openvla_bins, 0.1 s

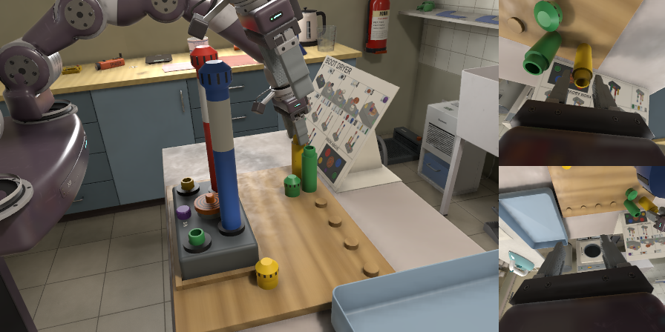R 64 -127 573, 42 74 52, -30 -43 85, 66. L 129 -80 1007, 31 79 53, -39 -40 83, 43. Base. Camera 538, -7 -89 -46

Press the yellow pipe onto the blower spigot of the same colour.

128 128 128 128 128 128 179 128 128 128 128 128 128 117 128 128 128
